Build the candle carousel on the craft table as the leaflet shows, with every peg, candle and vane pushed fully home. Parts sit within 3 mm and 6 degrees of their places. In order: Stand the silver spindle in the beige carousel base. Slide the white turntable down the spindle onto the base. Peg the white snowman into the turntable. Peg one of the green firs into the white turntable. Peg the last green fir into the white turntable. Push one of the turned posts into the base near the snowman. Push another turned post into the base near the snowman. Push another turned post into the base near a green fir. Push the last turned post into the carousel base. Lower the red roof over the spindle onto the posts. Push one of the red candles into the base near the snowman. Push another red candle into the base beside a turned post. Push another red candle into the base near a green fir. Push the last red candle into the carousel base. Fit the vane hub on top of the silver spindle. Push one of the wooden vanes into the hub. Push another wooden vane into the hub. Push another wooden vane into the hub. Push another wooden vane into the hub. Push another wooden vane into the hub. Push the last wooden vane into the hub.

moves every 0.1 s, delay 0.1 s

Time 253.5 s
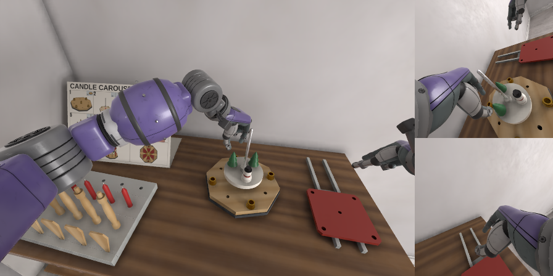C536 R605583341470581550585500552022t515521625i515573626m506543574r490540566e622527234 L522580361501599515417510445019t515477624i515429626m506457573r490460566e437549307 E509536

L480449482533498487500
L475455479534503486500t500499500i501501500
L470460477535508487500
L466465476534514489500
L462471476532521492500i500501499
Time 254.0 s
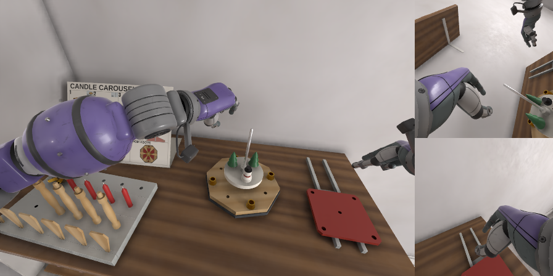C536 R605583340470581550585500552022t515521625i515573626m506543574r490540566e622527234 L510554352526570567424557469019t515476624i516429626m506456574r490460566e412552297 E509536

L463478478527524496500
L469487483518522501500
L473492488513519503500
L474492491511517502500e481458480
L471493490509519504500e486464482
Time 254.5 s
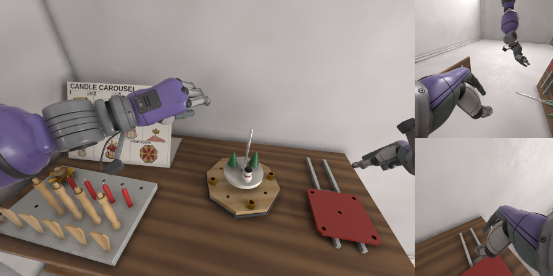C536 R605583341470581550585500552022t515521625i515573626m506543574r490540566e622527234 L494543342556540573425562523018t515476624i516430625m506456574r490460566e387541277 E509536

L468497488507522510500e490472485
L466500488505523513500
L464503487503525518500
L460506486501527524500
L457510485497526529500
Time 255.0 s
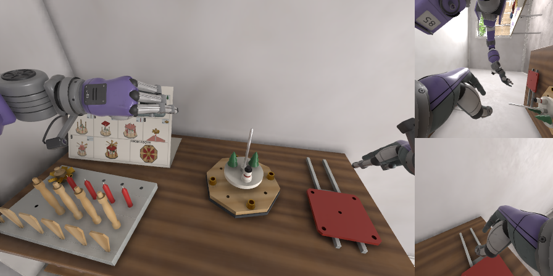C536 R605582341470581550585500552022t515521625i515573626m506543574r490540566e622527234 L478542334573547550432541560018t515476624i516430625m506456574r490460566e382528270 E509536

L459514486493523532500
L461518487491520534500
L463521487490517536500
L465527487489513536500e514485517
L466532487488510536500e514486516
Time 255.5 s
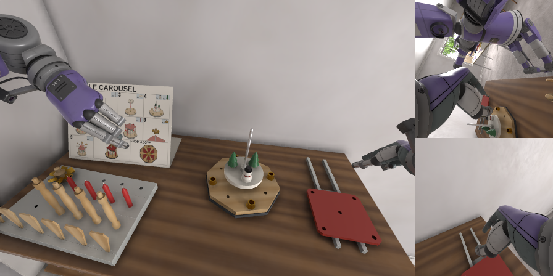C536 R605582340470581550585500552022t515521625i515573626m506543574r490540566e622527234 L456553325545588517443513581018t515476624i516430625m506456574r490460566e387521276 E509536

L468537488488507534500
L474539491491505528500
L482536494494503518500
L491527497
L496518498
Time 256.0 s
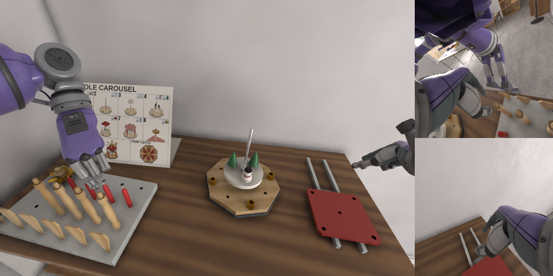C536 R605583341470581550585500552022t515521625i515573626m506543574r490540566e622527234 L441573319500600500448500586018t515476624i516430625m506456574r490460566e392519282 E509536

L499512499
L500506500
hold
hold
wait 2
L500508500
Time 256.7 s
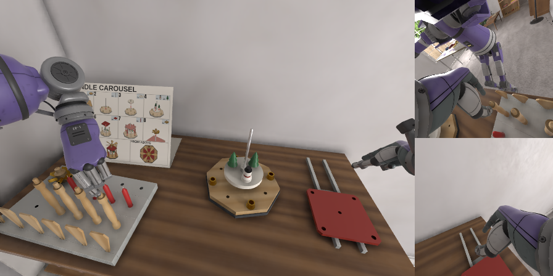C536 R605583341470581550585500552022t515521625i515573626m506543574r490540566e622527234 L440577319500600500448500586018t515476624i516430625m506456574r490460566e392521282 E509536

L499516500
L499518500
L500516500500499500500
L500514500
L500511500t500497500i500501500
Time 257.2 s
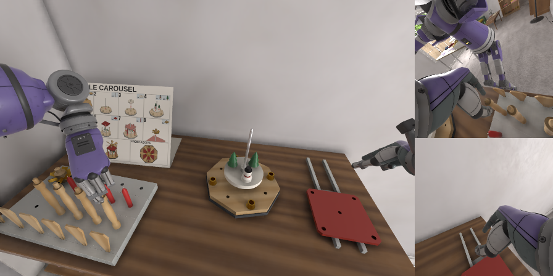C536 R605583341470581550585500552022t515521625i515573626m506543574r490540566e622527234 L440584319500600500448500585018t515476624i516430625m506456574r490460566e392523283 E509536

L500506500t500495500i500503500
L500503500
Lt499495500i499503500
Lt499496500i499503500
Lt500496500i500504500
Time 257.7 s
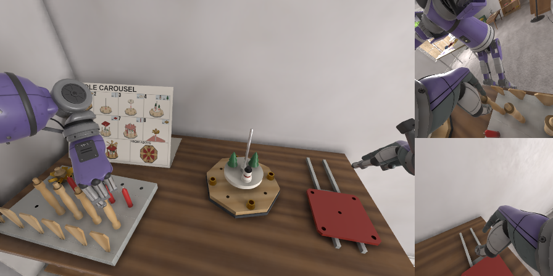C536 R605583341470581550585500552022t515521625i515573626m506543574r490540566e622527234 L440588319500600500448500585012t515471624i515433625m506456574r490460566e392524283 E509536

Lt500495500i500504500
Lt500495500i500504500
Lt500499500i500501500
Lt501496498i501505498m500500499r500500499
Lt501491497i502509497m500500497r500500497
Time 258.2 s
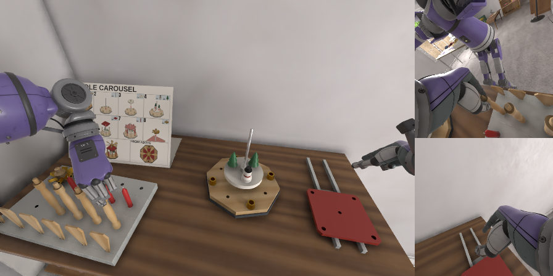C536 R605583341470581550585500552022t515521625i515573626m506543574r490540566e622527234 L440587319500600500448500585006t515467625i515436626m506456574r490460566e392524283 E509536

L500499500t501489496i502511497
L500492500i501509497m500500497r500500497e500494501
L501483500m500500497r500500497
L504476501i501510497m500500497
L508470503501500499500m500500497r500500497
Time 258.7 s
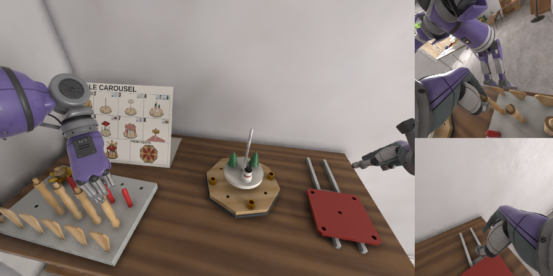C536 R605583341470581550585500552022t515521625i515573626m506543574r490540566e622527234 L440584319500600500448500585004t515466624i515437625m507456570r490460562e392522283 E509536

L517462506502499496500
L526454509503498492500m500500497r500499497
L533451511504497490500
L537453512504497489500m500500497r500499498e512483508
L541455512504496489500e515482510
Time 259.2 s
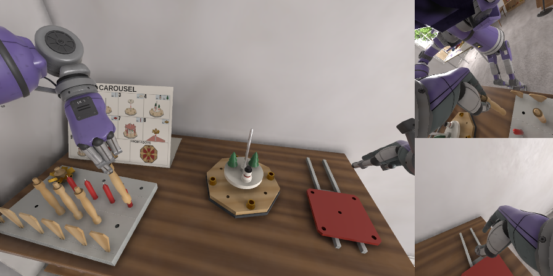C536 R605583341470581550585500552022t515521625i515573626m506543574r490540566e622527234 L451563323510599505446501584004t515466624i515437625m507456566r490459557e394516284 E509536

L544458513503494489500m500499497r500499499e517485512
L548462514502493489500e519485512
L551465515502492490500e523486515
L554471515500491492500e526489516
L557477515499490493500e530489517
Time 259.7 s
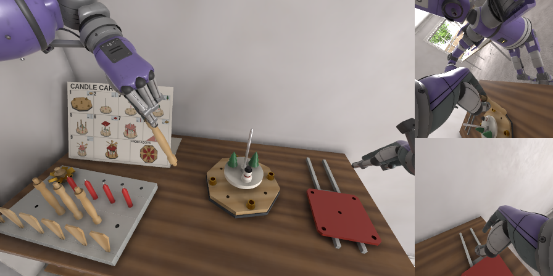C536 R605583341470581550585500552022t515521625i515573626m506543574r490540566e622527234 L476540330528595512438509578005t515466624i515437625m507455563r490458556e405507291 E509536

L560485515498489495500e534490518
L562493515496488497500e538492518
L563504515495486500500e542493517
L560514514495485502500
L558523512494485504500
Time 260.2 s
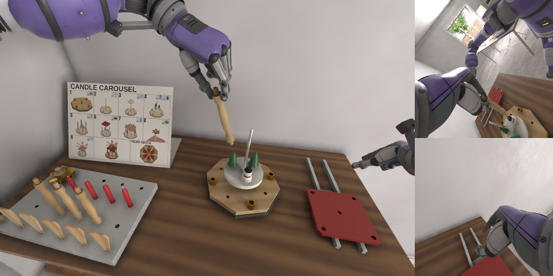C536 R605583340470581550585500552022t515521625i515573626m506543574r490540566e622527234 L512534338530595512422517560005t515466624i515437625m507455562r490458556e429502302 E509536

L556533511494484506500
L550542510494484508500
L544547509494484509500
L539554507494484510500
L531555506494486510500
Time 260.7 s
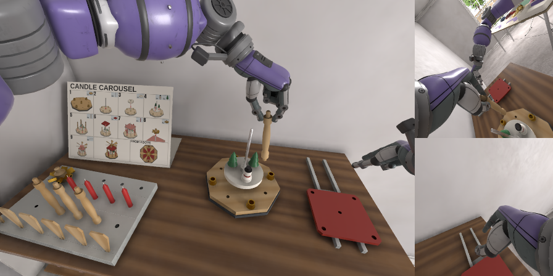C536 R605583341470581550585500552022t515521625i515573626m506543574r490540566e622527234 L539554342514599506406511533005t515466624i515437625m507455562r490458556e455506307 E509536

L522553504495488508500
L513546502497491507500
L506535501499494505500
L502523501500497503500
L500514500
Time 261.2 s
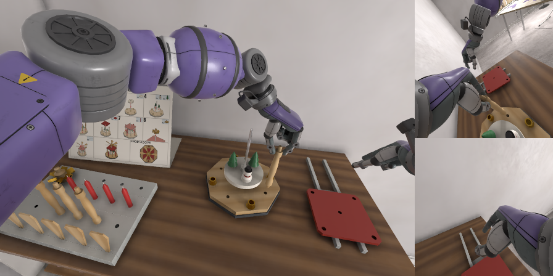C536 R605583340470581550585500552022t515521625i515573626m506543574r490540566e622527234 L547576343501600500401501517005t515466624i515437625m507455562r490458556e466514307 E509536

L499510500
hold
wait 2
L500500500
hold
hold
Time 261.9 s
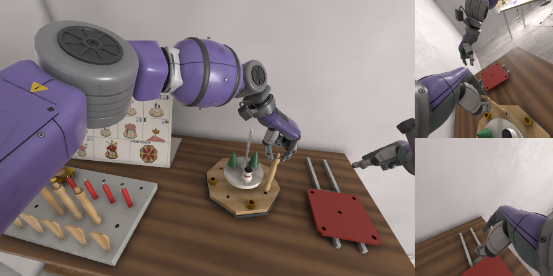C536 R605583341470581550585500552022t515521625i515573626m506543574r490540566e622527234 L547581343500600500401500516005t515466624i515437625m507455562r490458556e466516308 E509536

L500501500
L501501500
L502503500
L501504500
L500505500
L500504500
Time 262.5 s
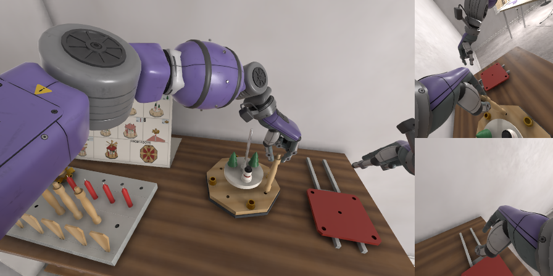C536 R605583341470581550585500552022t515521625i515573626m506543574r490540566e622527234 L548582343500600500401500516005t515466624i515437625m507455562r490458556e467517308 E509536

L500504500
L500503500
L499503500500500499500
L498504500500500498500
L497505501499500498500
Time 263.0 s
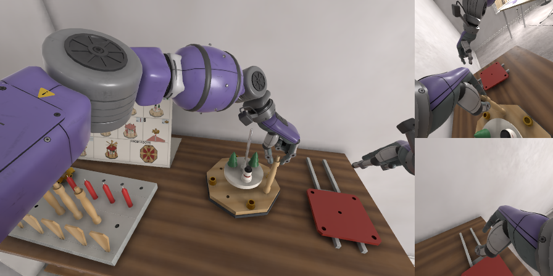C536 R605583341470581550585500552022t515521625i515573626m506543574r490540566e622527234 L547584343500600500401500516005t515466624i515437625m507455562r490458556e466518308 E509536

L497505500499500498500
L498505500
L499504500500500499500
L500503501
hold
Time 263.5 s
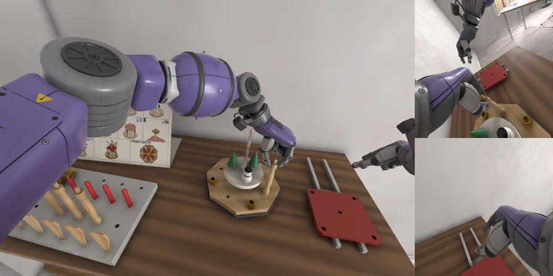C536 R605583341470581550585500552022t515521625i515573626m506543574r490540566e622527234 L546586343503600499401503516005t515466624i515437625m507455562r490458556e464520309 E509536

L500500500
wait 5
Lt501491498r500499500
Lt500496499i501505499
L500500500500499500500t500500499i500499500r500501500
Lt500501500r500501500
Lt500501500i500498500
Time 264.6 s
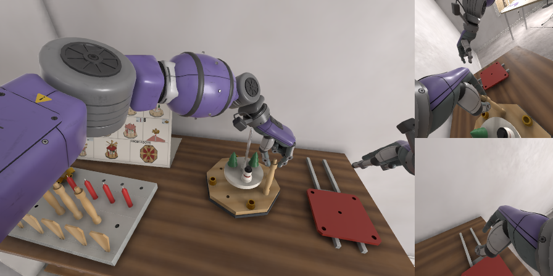C536 R605583341470581550585500552022t515521625i515573626m506543574r490540566e622527234 L546586343503600499401503515007t515467624i515436625m507455562r490458556e464520309 E509536

Lt500502500i500498500
Lt500503500i500497500
Lt500507500i500495500m500501505r500501504
Lt500507500i500497500m500501506r500501505
Lm500500506r500500506
Lm499500506r500501506
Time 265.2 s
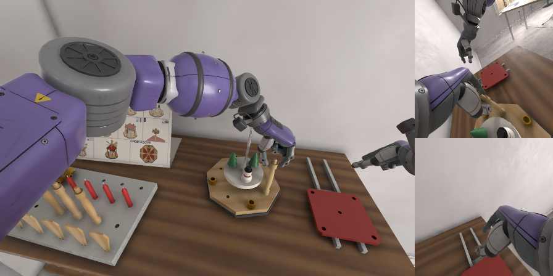C536 R605583341470581550585500552022t515521625i515573626m506543574r490540566e622527234 L546586343503600499401503515016t515475624i515431625m507456568r490459560e464520309 E509536

L500496500m499500505
L500488500m500500502
L498480500m500500502r500500501
L494473499500501500500
L483471496500502500500
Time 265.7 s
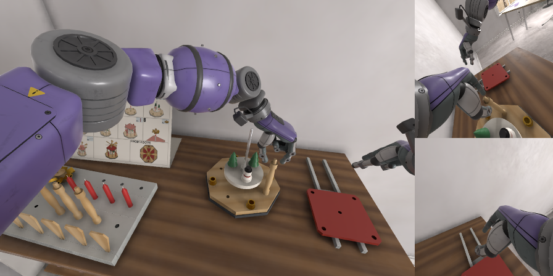C536 R605583341470581550585500552022t515521625i515573626m506543574r490540566e622527234 L546582343503600499401503515018t515476624i515430625m506456572r490460565e463517309 E509536

L465473493500504500500m500500501
L449478491500506501500
L441483489500507501500
L437487488500509501500
L438491488499510501500
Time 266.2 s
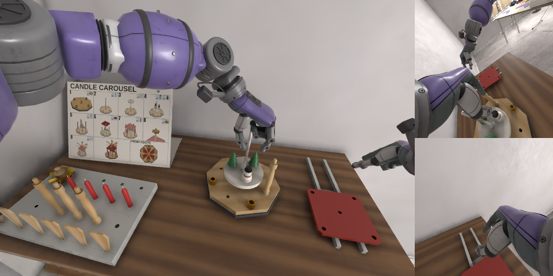C536 R605583341470581550585500552022t515521625i515573626m506543574r490540566e622527234 L526569340503600500403503523018t515476624i515430625m506456574r490460566e443507307 E509536

L437493488499510501500
L435494488499511501500
L436496488499511501500
L437497489499511501500e462502480
L437498489500511501500
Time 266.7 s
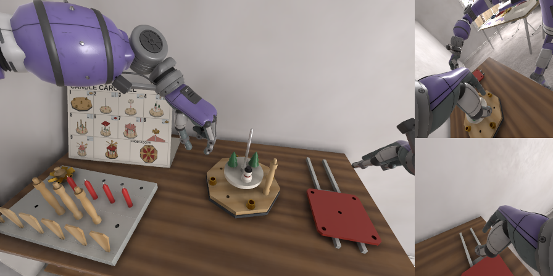C536 R605583341470581550585500552022t515521625i515573626m506543574r490540566e622527234 L492565334502600500409502541018t515476624i515430625m506456574r490460566e417508299 E509536

L437500488500511501500
L435502488499511502500
L436503488499511502500
L436505488499510501500
L437508488500509501500
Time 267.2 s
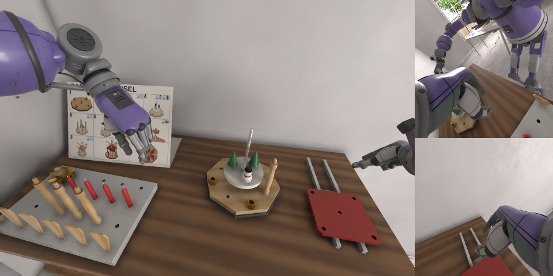C536 R605583341470581550585500552022t515521625i515573626m506543574r490540566e622527234 L458565328501600500419501558018t515476624i515430625m506456574r490460566e398512287 E509536

L439511489500508502500e480510479
L445515490499507502500e484509481
L457518492499505501500e488509485
L473520495499503501500
L487517498
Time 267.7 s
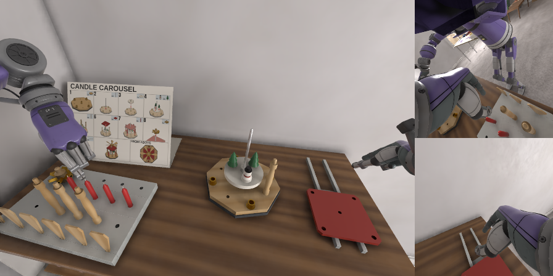C536 R605583341470581550585500552022t515521625i515573626m506543574r490540566e622527234 L429571323501600500427501568018t515476624i515430625m506456574r490460566e387518276 E509536

L495514500500501501500
L499508501
L500504500
hold
hold
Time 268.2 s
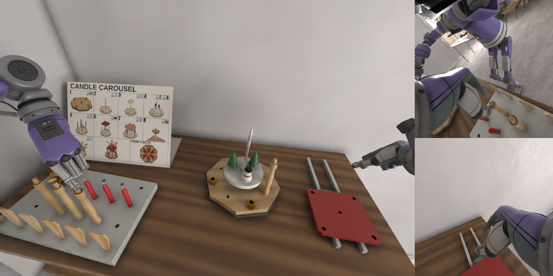C536 R605583341470581550585500552022t515521625i515573626m506543574r490540566e622527234 L426577323500600500428500569018t515476624i515430625m506456574r490460566e386520275 E509536

hold
hold
L499508500
L499517500
L499519500
L500517500
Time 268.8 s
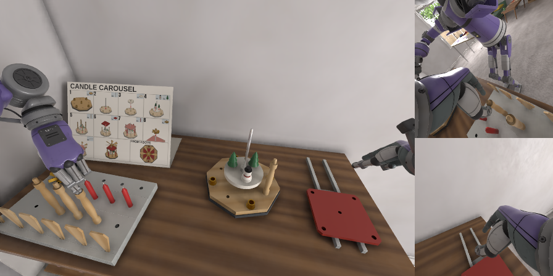C536 R605583341470581550585500552022t515521625i515573626m506543574r490540566e622527234 L425582322500600500428500569018t515476624i515430625m506456574r490460566e386521276 E509536

L500514500
L500512500t500499500i499501500
L500507500t500497500i499504500
L500503500i500504500
Lt500497500i500504500
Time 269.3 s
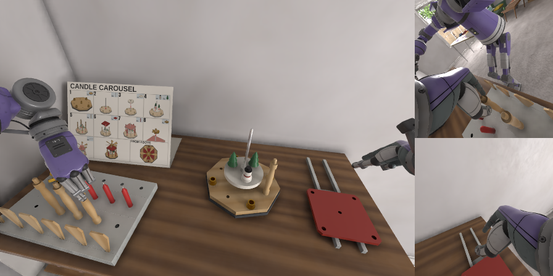C536 R605583341470581550585500552022t515521625i515573626m506543574r490540566e622527234 L425587323500600500428500569015t515474624i515432625m506456574r490460566e387523276 E509536

Lt500497500i500504500
Li500504500
Lt500497500i500504500
Li501505500
Lt500497500i501505500
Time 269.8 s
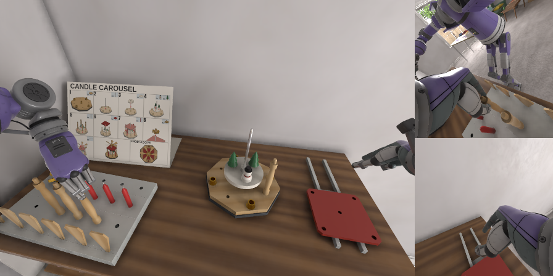C536 R605583341470581550585500552022t515521625i515573626m506543574r490540566e622527234 L425588323500600500428500569009t515470624i515438625m506456574r490460566e387523276 E509536

Lt500499500i500502499
Lt501494499i501505498m500500498r500500499
L500499500t501490497i501509496m500500497r500500497
L500493500t501489497m500500497
L501484500500499500500t501489497i501510497m500500497r500500497
L506479502499496499500m500500497r500500497
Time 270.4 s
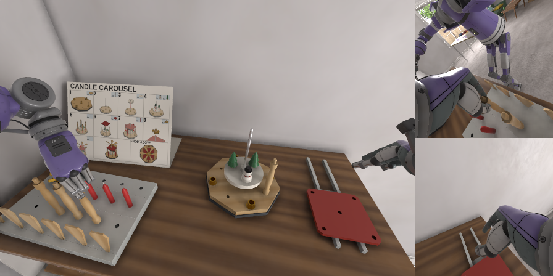C536 R605583341470581550585500552022t515521625i515573626m506543574r490540566e622527234 L425586323500600500428500569006t515469624i516440625m506456572r490460563e387523276 E509536

L515479506497492498500m500500497
L531484512494485496500m500500497r500500497
L547492517491477495500
L556497518490471495500m500500497r500499497
L560498518490468495500
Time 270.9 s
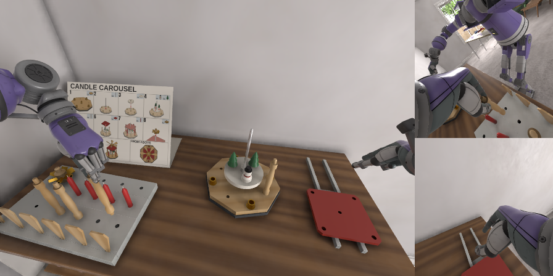C536 R605583341470581550585500552022t515521625i515573626m506543574r490540566e622527234 L438578327505600492415508551007t515469624i516440625m506456567r490460559e390520280 E509536

L562497516491467497500m500500497e511496512
L562497515492468499500m500500497r500499499e512490511
L563496513496471502500e516484513
L563496512499475505500e523477516
L565495511502478507500m500499500r499499499
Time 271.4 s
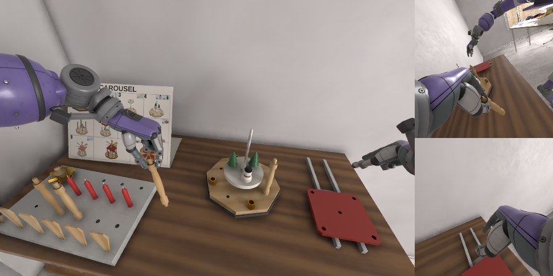C536 R605583341470581550585500552022t515521625i515573626m506543574r490540566e622527234 L471576334514597483401514496007t515469624i516440625m507456563r490458557e397517288 E509536

L566495509505482508500
L565496508508487508500
L563498507509491508500
L556503505508494506500
L544509504506497504500
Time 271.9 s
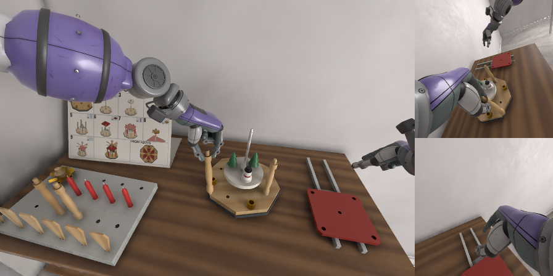C536 R605583341470581550585500552022t515521625i515573626m506543574r490540566e622527234 L505574339504600494405501468007t515469624i516440625m507455563r489457556e424498298 E509536

L526513503504498502500
L510514502
L502512500
L500509500
hold
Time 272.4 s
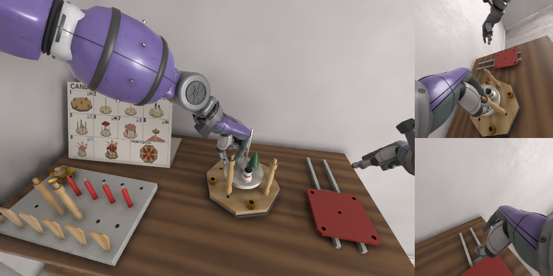C536 R605583341470581550585500552022t515521625i515573626m506543574r490540566e622527234 L517580340500600500407500464007t515469624i516440625m507455563r489457556e440495301 E509536

L500501500
hold
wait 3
L500501499
L499502499
L499504500
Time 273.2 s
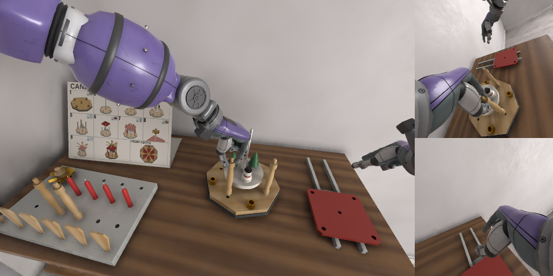C536 R605583341470581550585500552022t515521625i515573626m506543574r490540566e622527234 L517582340500600500407500464007t515469624i516440625m507455563r489457556e440495301 E509536

L500505500
L500504500
L500503500
L500503500
L500504500
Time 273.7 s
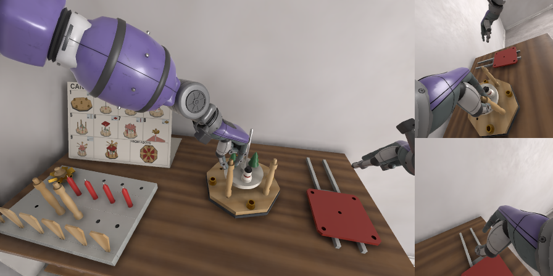C536 R605583341470581550585500552022t515521625i515573626m506543574r490540566e622527234 L517583340500600500407500464007t515469624i516440625m507455563r489457556e440495301 E509536

L501505500
L501506501499500501500
L501506501
L501505501
hold
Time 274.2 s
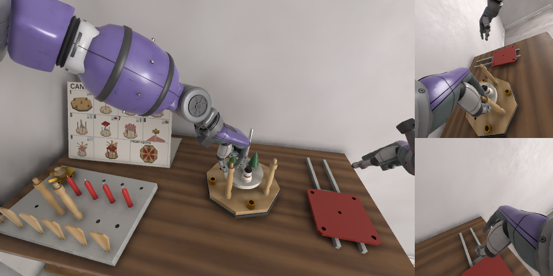C536 R605583341470581550585500552022t515521625i515573626m506543574r490540566e622527234 L517586340499600499407499464007t515469624i516440625m507455563r489457556e441497302 E509536

L500502500
hold
L500500500
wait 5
Li501509497
Lt501495499i501504499
L499500500500499500500t500501500i500499500
hold
Lt500502500i500499500
